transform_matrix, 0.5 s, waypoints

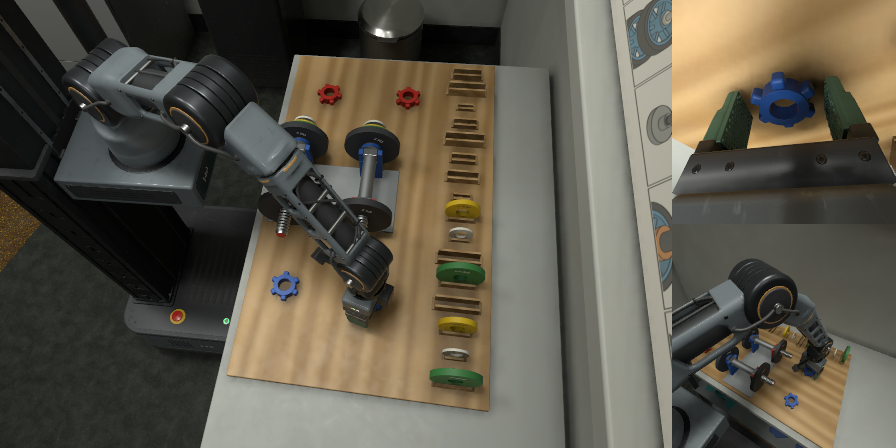R 522 -253 28, 0 0 -100, 30 95 0, 74. Base. Camera 575 -585 1006, -12 45 -89, 99 12 -7
matrix: -0.954 0.301 -0.005 0.522 0.301 0.954 0.002 -0.253 0.005 0.000 -1.000 0.028; gripper: 0.074
base: 0.000 0.000 0.000

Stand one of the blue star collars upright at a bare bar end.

matrix: -0.954 0.301 -0.005 0.522 0.301 0.954 0.002 -0.253 0.005 0.000 -1.000 0.025; gripper: 0.034
